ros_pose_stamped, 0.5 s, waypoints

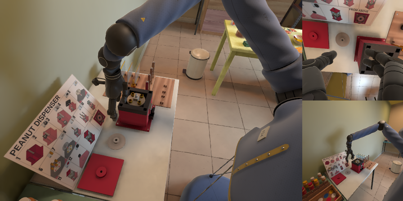R 730 75 207, 1 -3 -100, 32 -95 3, 78, tips 0 -58 177, 15 44 174, -15 41 172. Base. Camera 402 451 788, 28 -61 -74, -89 -46 5
pose: {position: {x: 0.7297, y: 0.0750, z: 0.2067}, orientation: {x: 0.986, y: 0.164, z: 0.001, w: 0.014}}
gripper: {position: 0.0780}
thumb: {thumb_x: 0.0000, thumb_y: -0.0581, thumb_z: 0.1766}
index: {index_x: 0.0152, index_y: 0.0435, index_z: 0.1735}
middle: {middle_x: -0.0152, middle_y: 0.0413, middle_z: 0.1715}
base: {forward: 0.0000, left: 0.0000, turn_left: 0.000}

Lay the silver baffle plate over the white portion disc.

pose: {position: {x: 0.7237, y: 0.1209, z: 0.1501}, orientation: {x: 0.982, y: 0.187, z: 0.001, w: 0.006}}
gripper: {position: 0.0493}
thumb: {thumb_x: 0.0000, thumb_y: -0.0365, thumb_z: 0.1622}
index: {index_x: 0.0152, index_y: 0.0345, index_z: 0.1604}
middle: {middle_x: -0.0152, middle_y: 0.0340, middle_z: 0.1603}
